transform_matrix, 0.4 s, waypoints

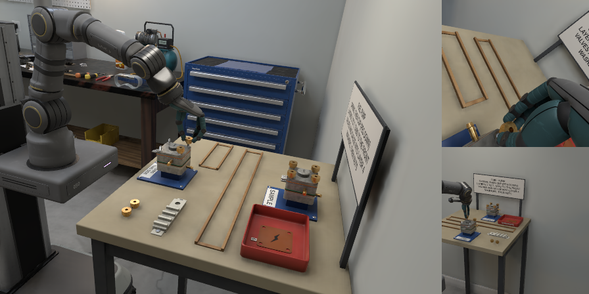R 520 -6 112, 0 0 -100, 91 41 0, 11, tips 12 25 104, 17 48 105, 3 50 105. Base. Camera 788 -735 420, -22 89 -39, 96 28 9
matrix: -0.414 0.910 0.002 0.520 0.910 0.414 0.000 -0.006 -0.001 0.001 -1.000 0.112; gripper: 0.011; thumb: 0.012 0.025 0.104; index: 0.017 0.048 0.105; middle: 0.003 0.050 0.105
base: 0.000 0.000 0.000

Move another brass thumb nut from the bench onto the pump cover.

matrix: -0.110 0.994 -0.006 0.520 0.994 0.110 0.005 -0.007 0.005 -0.005 -1.000 0.104; gripper: 0.000; thumb: 0.013 0.036 0.101; index: 0.017 0.041 0.103; middle: 0.003 0.046 0.103
